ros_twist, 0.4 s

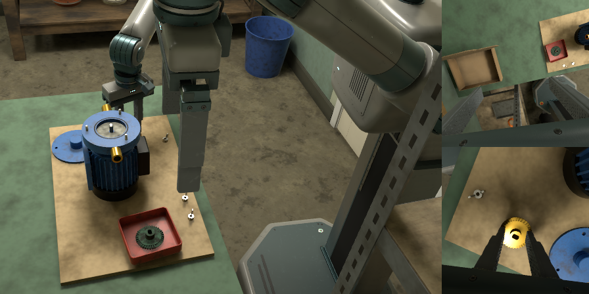R 650 -184 856, 0 0 -100, 91 42 0, 40. L 621 451 1374, 0 0 -100, 0 -100 0, 128. Camera 698 886 1761, -21 -72 -66, -97 20 9

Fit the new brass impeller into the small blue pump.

right_twist: {linear: {x: 0.000, y: 0.000, z: 0.000}, angular: {x: 0.00, y: 0.00, z: 0.00}}
right_gripper: {position: 0.000}
left_twist: {linear: {x: 0.000, y: 0.000, z: 0.000}, angular: {x: 0.00, y: 0.00, z: 0.00}}
left_gripper: {position: 0.128}
